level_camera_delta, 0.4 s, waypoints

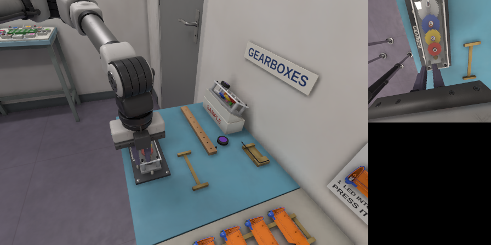R -88 378 316, 0 100 0, 92 0 40, 15. Base. Camera 444, 3 63 78, 100 -5 0

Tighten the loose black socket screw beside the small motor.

R500500500500500500485
